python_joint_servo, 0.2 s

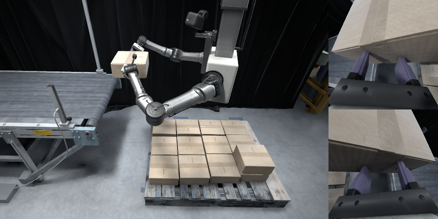R joints 76 26 -46 62 112 -78 86, 680 -121 1080, 7 90 -44, 79 21 57, 60. L joints 73 49 -57 104 90 -48 134, 605 159 1079, 51 -74 -43, -79 -21 -57, 60. Torso joints 240. Base. Camera 64 1203 1621, 21 -77 -60, -96 -27 2
right.servo_j([1.322, 0.445, -0.801, 1.082, 1.957, -1.363, 1.509])
right.gripper.move(0.060)
left.servo_j([1.281, 0.858, -1.002, 1.809, 1.572, -0.832, 2.343])
left.gripper.move(0.060)
torso.move(0.240)
base.move(0.000, 0.000, 0.000)

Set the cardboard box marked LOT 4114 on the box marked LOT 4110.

right.servo_j([1.318, 0.425, -0.806, 1.097, 1.954, -1.341, 1.518])
left.servo_j([1.286, 0.829, -1.011, 1.802, 1.553, -0.820, 2.361])
